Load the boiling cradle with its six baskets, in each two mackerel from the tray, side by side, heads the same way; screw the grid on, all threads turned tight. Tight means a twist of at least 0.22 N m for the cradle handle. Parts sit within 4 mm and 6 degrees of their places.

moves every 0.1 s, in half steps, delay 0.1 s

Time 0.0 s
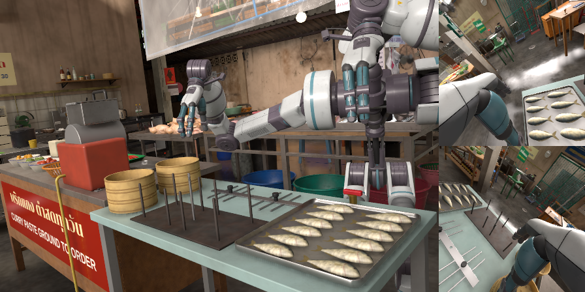C509 R479535573500600499457499409119t521486652i530630654m506630655e509559677 L580522445500600500542500591119t522514652i530370654m506370654e702496445

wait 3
R501500496
R502502494
R501502492498498499500
R501502492e496506492
R502502490e494510487
R502502488499498497500e492506486
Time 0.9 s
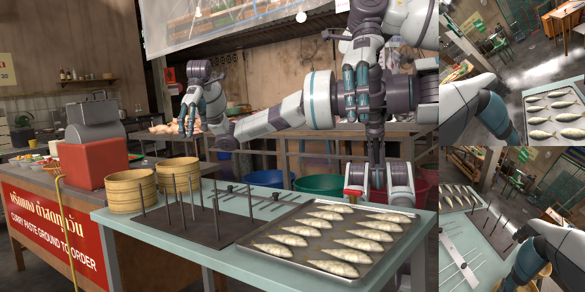C509 R479535572500600499458499409119t521486652i530630654m506630655e509559676 L581522445500600500542500591119t522514652i530370654m506370654e702496445

R504504484e493502489
R504504482499498497500e493504489
R505504481498498499500e492504486
R503504480498496499500e491506484
R504504478497496497500e491506484
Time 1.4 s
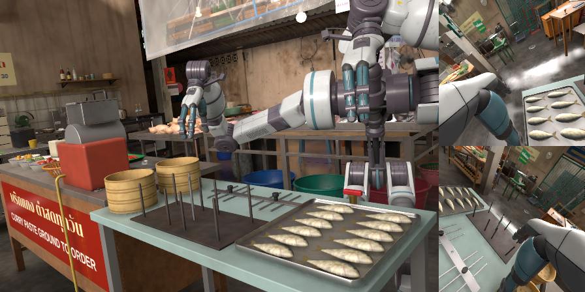C509 R480536568502600498460499409119t521486652i530630654m506630655e507560673 L581522445500600500542500591119t522514652i530370654m506370654e702496445

R505502476e490506481
R508504473497498497500e490506481
R508502471496496499500e489508477
R508502471497496497500e487506476
R507502469499496497500e486504476
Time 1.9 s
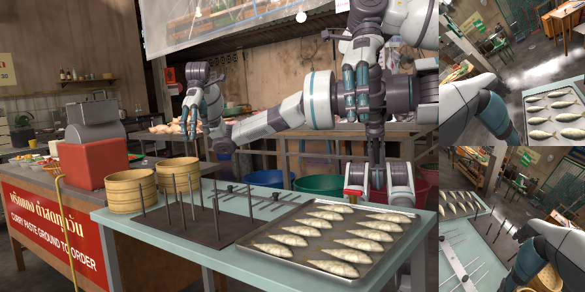C509 R482537561504600496462498407119t521486652i530630654m506630655e504562668 L580522445500600500542500591119t522514652i530370654m506370654e702496445

R508502467499496497500e486502476
R511502466496494499500e487504476
R511502466496494499500e488506474
R511500466497494497500e486504474
R511498464e485500471
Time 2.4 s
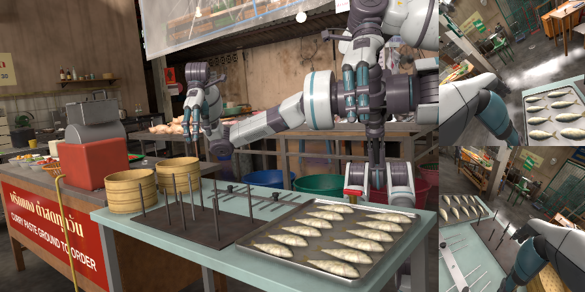C509 R484538553506600494467497406119t521486652i530630654m506630655e501562662 L581522445500600500542500591119t522514652i530370654m506370654e702496445

R514500462499496497500e484500473
R516498461498494499500e484500469
R516496461496494499500e485500467
R516496461496494499500e486498469
R516496461e485494471
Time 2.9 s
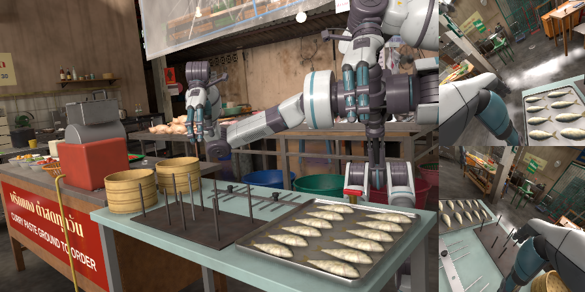C509 R488537543508599493471496404119t521486652i530630654m506630655e497562654 L581522445500600500542500591119t522514652i530370654m506370654e702496445

R516496461498496499500e485492467
R516494461498494499500e485492467
R516494461498494499500e485488467
R518494462498494499500e486488469
R520492463e486488469
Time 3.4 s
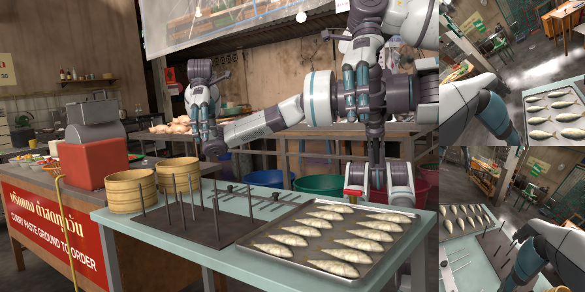C509 R492536533509599493475495403119t521486652i530630654m506630655e493559647 L580522445500600500542500591119t522514652i530370654m506370654e702496445

R519492465500496500500e485486471
R519492466499496502500e486486469
R517492466499496502500e487484472
R517490466499496502500e487484472
R516490468e488480474
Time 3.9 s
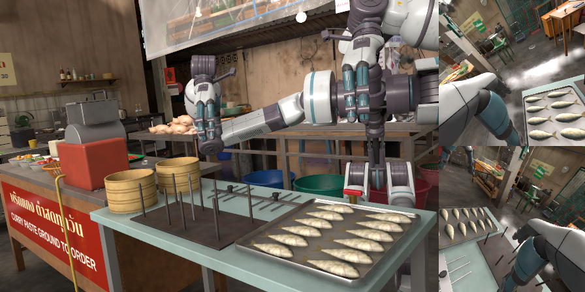C509 R497534524508599493479495402119t521486652i530630654m506630655e489555639 L580522445500600500542500591119t522514652i530370654m506370654e702496445

R517492470500496500500e488482474
R517492472e489480477
R514492473501498503500e489480477
R512490474e490476479
R513490475e492476482
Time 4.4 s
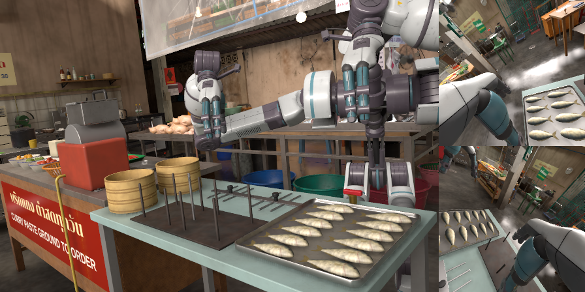C509 R501531516507600495481496402119t521486652i530630654m506630655e486549633 L580522445500600500542500591119t522514652i530370654m506370654e702496445

R513492477501500503500e491476484
R510492478e492474486
R509494482501500503500e493476489
R506492483501500503500e494472493
R506492485e495470496
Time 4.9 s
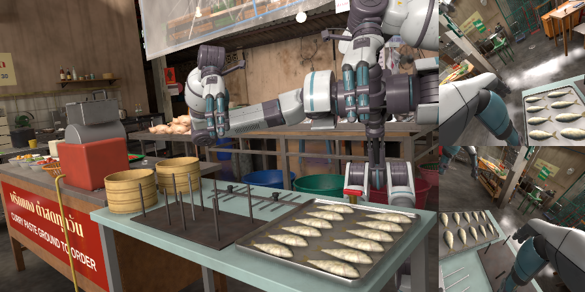C509 R503529511505600496481497402119t521486652i530630654m506630655e483542629 L580522445500600500542500591119t522514652i530370654m506370654e702496445

R504492484501502503500e494472498
R503494486501502503500e496470501
R502496488501504504500e497470503
R499494491e499472504
R498496493501504503500e498476499
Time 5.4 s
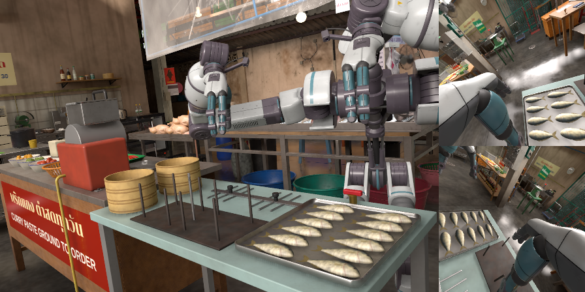C509 R504528507502600498480498402119t521486652i530630654m506630655e482535628 L580522445500600500542500591119t522514652i530370654m506370654e702496445

R498496493e499474504
R498498493501504503500e499476504
R495496496501504503500e499478508
R494498498501504503500e500478506
R492496497500506500500e501474509
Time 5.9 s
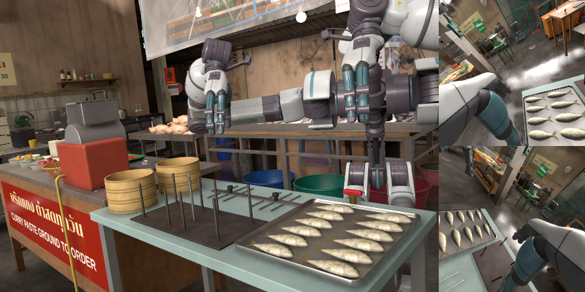C509 R503527506500600499477499403119t521486652i530630654m506630655e482529628 L580522445500600500542500591119t522514652i530370654m506370654e702496445

R492498497500506500500e501478509
R492498499499504502500e502484507
R491500501501504503500e500486511
R490500503502506501500e501482509
R489498502500506500500e502480511
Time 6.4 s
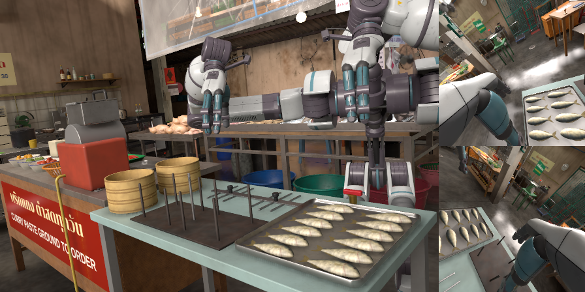C509 R501526505499600500473499404119t521486652i530630654m506630655e482524630 L580522445500600500542500591119t522514652i530370654m506370654e702496445

R490500503500506500500e502486511
R490500503e501488509
R490502503500504500500e502490507
R489502502500506500500e499490508
R490500503e501492509
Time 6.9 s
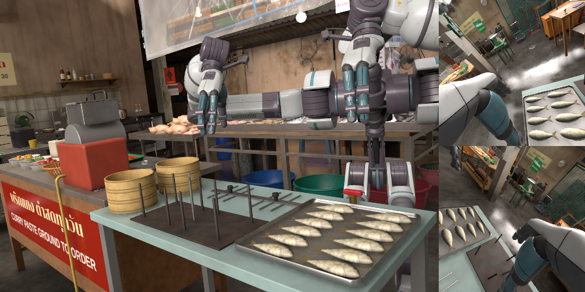C509 R499526506499600500468500405119t521486652i530630654m506630655e483520632 L581522446500600500542500591119t522514652i530370654m506370654e702496445

R490500505500504500500e501492509
R490502505500504500500e503490510 Le499498502
R490502505500506500500e503490510
R490502503e504496508
R491502501500504500500e504496508
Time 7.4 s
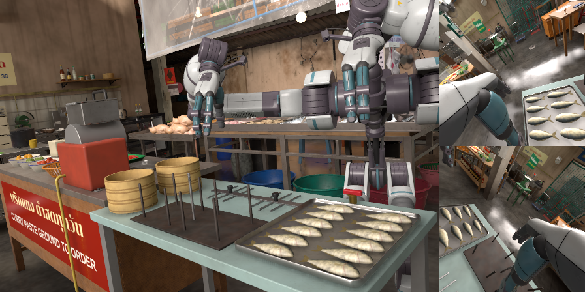C509 R496527507499600500464500407119t521486652i530630654m506630655e483518634 L580523446500600500542500591119t522514652i530370654m506370654e702496445

R492502504500504500500e504496508
R492500504500504500500e502496505
R492502504500504500500e502498505
R492502504e502498505
R492502504500502500500e504496508
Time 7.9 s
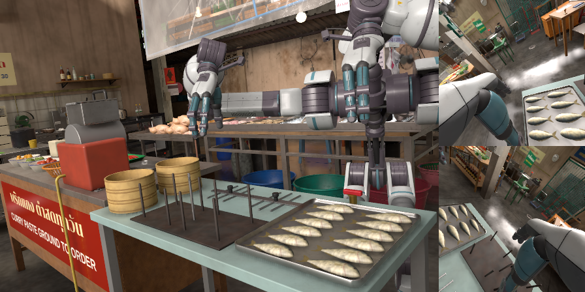C509 R494527508499600500461500408119t521486652i530630654m506630655e484517636 L581522445500600500542500591119t522514652i530370654m506370654e702496445

R495500502500502500500e502496505
R495502502e502496505
R495502502500502500500
hold
R497502501500502500500
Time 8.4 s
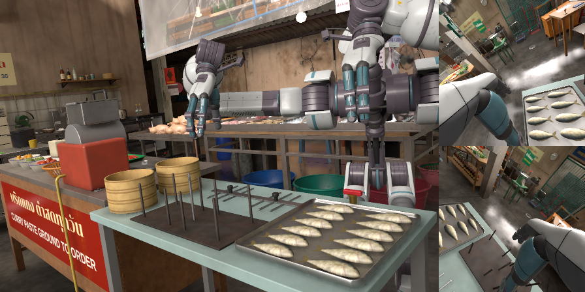C509 R493528509500600500460500409119t521486652i530630654m506630655e484516637 L581522445500600500542500591119t522514652i530370654m506370654e702495445

hold
R497500501
hold
hold
hold
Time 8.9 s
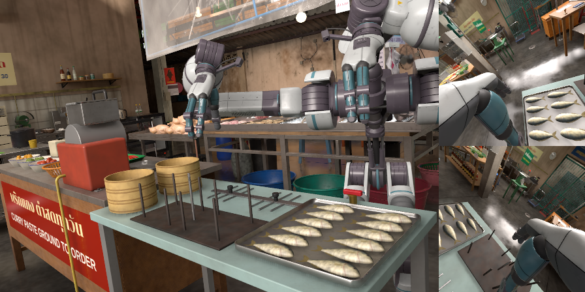C509 R492528509500600500459500409119t521486652i530630654m506630655e484516638 L580522445500600500542500591119t522514652i530370654m506370654e702496445

B499499499
B495496495
B488490487
B480483478
B472477470
B465472464
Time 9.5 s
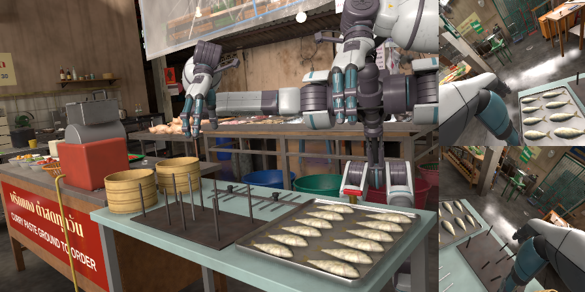C509 R488528518499600501456501410119t521486652i530630654m506630655e484516648 L574523452500600501545499589119t522514652i530370654m506370654e696496449

B460468459
B457466456
B455465454
B455465454
B457466455
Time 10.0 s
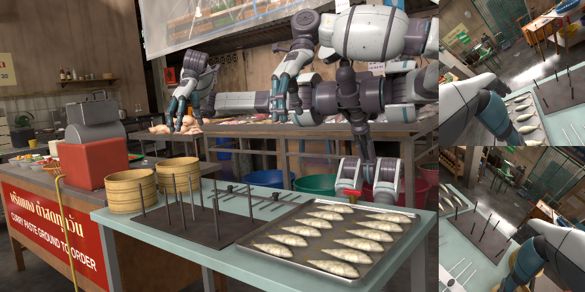C509 R471528570500600500443500418119t521486652i530630654m506630655e486516698 L547522492500600500558500582119t522514652i530370654m506370654e667496471

R502500500 B461469458
B465473463
B471477470
B478482477
B486488485
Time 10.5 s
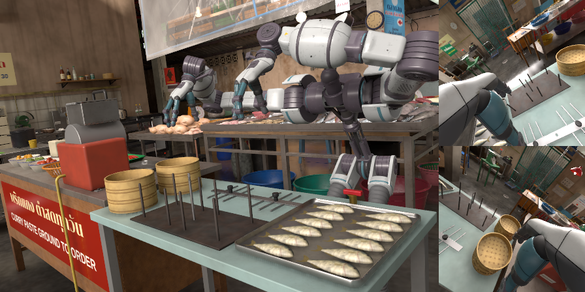C509 R463528621500600500432500426119t521486652i530630654m506630655e496516745 L528522533500600500569500573119t522514652i530370654m506370654e643495495

hold
hold
hold
hold
hold
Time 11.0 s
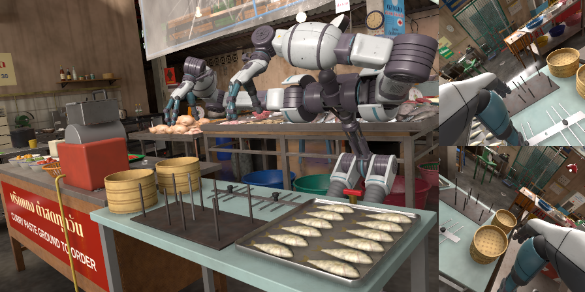C509 R463528629500600500430500428119t521486652i530630654m506630655e499516754 L525522540500600500570500571119t522514652i530370654m506370654e639495499

hold
hold
hold
hold
hold
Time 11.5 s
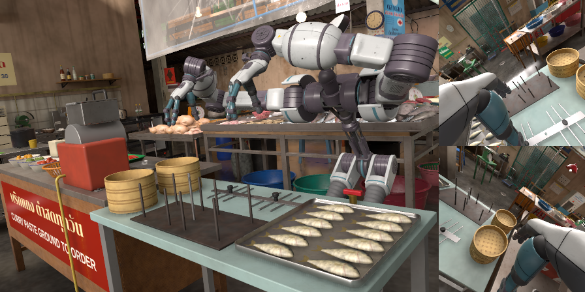C509 R463528630500600500430500428119t521486652i530630654m506630655e499516754 L525522541500600500570500571119t522514652i530370654m506370654e639496499

hold
E508496
E531486
E564471
E599456
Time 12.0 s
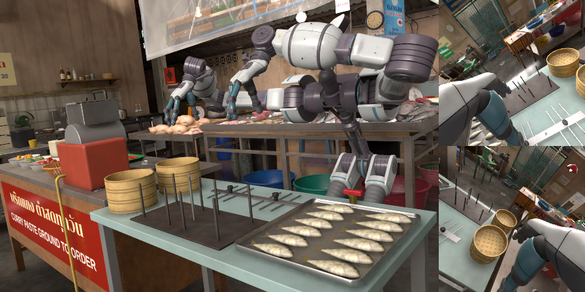C509 R463528630500600500430500428119t521486652i530630654m506630655e499516754 L525522540500600500570500571119t522514652i530370654m506370654e639496500

E625444
E637439
E631441
E609451
E574467
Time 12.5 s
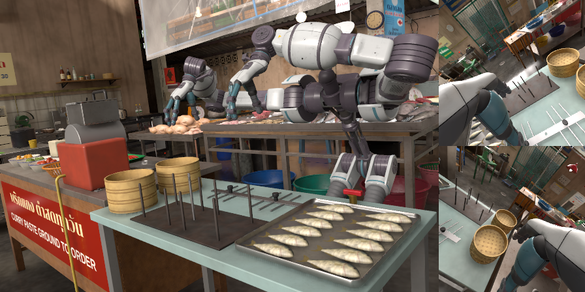C509 R463528630500600500430500428119t521486652i530630654m506630655e498516754 L525522540500600500570500571119t522514652i530370654m506370654e639496499

hold
hold
hold
hold
hold
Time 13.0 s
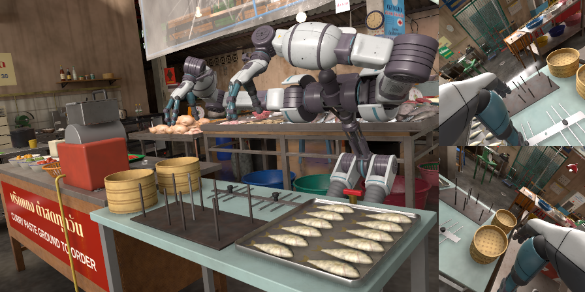C509 R463528630500600500430500428119t521486652i530630654m506630655e498516754 L525522540500600500570500571119t522514652i530370654m506370654e639496499

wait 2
Li499500500m500503500
Li497500500m500524497
Li494500500m501557479
Li493500499m502566451
Lm502544447
Lm502516464
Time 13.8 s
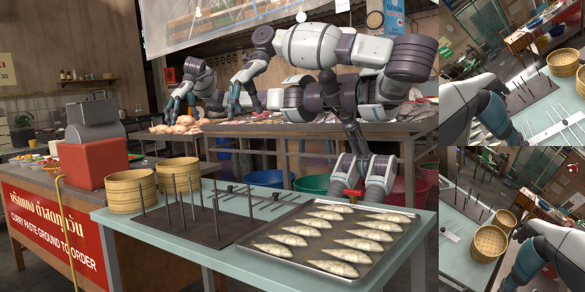C509 R463528630500600500430500428119t521486652i530630654m506630655e498516754 L525522540500600500570500571093t522514652i524372653m507429630e639496499

hold
Lm500501495
Rt500501500i500499500m500499500 Lt500499500i500501500
R495500494t500504501i500496501m500496500 L504502492t500496501i500504500
R489502483t500507501i500493501m500493500 L506504479t500493501i500506500
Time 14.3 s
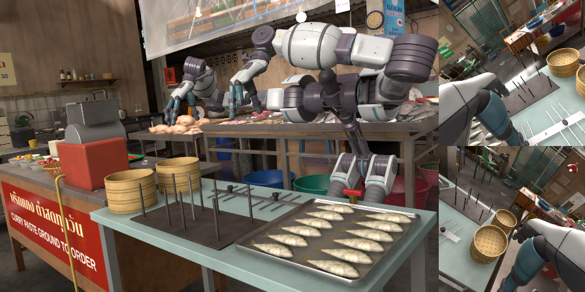C509 R463528630500600500430500428119t521487652i530629654m506630654e498516754 L525522540500600500570500571082t522513652i522376654m508446593e639496499

R474508462t500509501i500491501m500490500 L514510455t500491501i500506499
R462514441t500510500i500491500m500489500 L523520430t500490501i500507499
R449520423t500510500i500491500m500489500 L530532411t499490500i499507499e563530479
R442526413t500510500i500490500m500490500 L534540402t499490500i499509500e573532479
R439530413498502501500t500510500i500490500m500490500 L535542401t500489500i500510500e573532482
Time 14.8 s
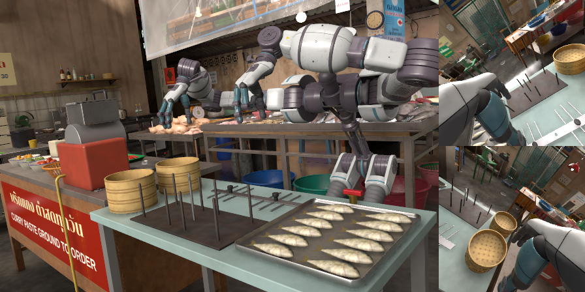C509 R455530619500600501430501428094t522501653i530615655m506615654e493515744 L529526528500600500570500571062t522500654i522389655m508446593e648500496

R439536413t500511500i500490500m500490500 L535546401t500489500i500510500e573538484
R440536415t500511500i500490500m500489500 L534548402t500490500i500510500e569538487
R439536413t500511500i500489500m500489500 L532552404t500491500i500511500
R440538415t500510500i500489500m500489500e474496421 L533554405t500490500i501511500
R439538413t500509500i500489500m500489500 L533554405t500491500i500505500
